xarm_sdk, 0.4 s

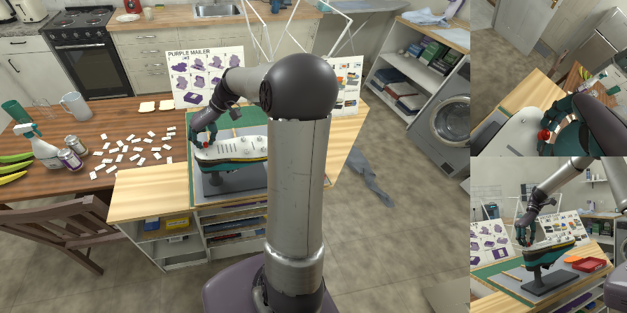R 536 66 231, 0 -1 -100, 6 100 -1, 20, tips 14 29 124, 24 64 125, 6 65 125, -10 40 62, -22 40 55. Base. Camera 17 129 754, 62 -20 -76, -31 -95 0
arm.set_servo_cartesian([536.0, 65.8, 230.9, -179.7, -0.2, 176.8])
arm.set_gripper_position(178)
arm.move_thumb(14.5, 29.3, 124.2)
arm.move_index(24.0, 64.2, 125.3)
arm.move_middle(6.0, 64.7, 125.0)
arm.move_ring(-9.7, 40.4, 61.8)
arm.move_little(-21.7, 39.8, 55.3)
base.move(0.0, 0.0, 0.0)

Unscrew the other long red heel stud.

arm.set_servo_cartesian([536.2, 64.3, 231.0, -179.8, 0.1, 122.4])
arm.set_gripper_position(184)
arm.move_thumb(15.3, 28.7, 124.2)
arm.move_middle(6.0, 64.5, 125.2)
arm.move_ring(-9.7, 40.4, 63.8)
arm.move_little(-20.7, 38.8, 59.3)
base.move(0.0, -0.2, 0.0)
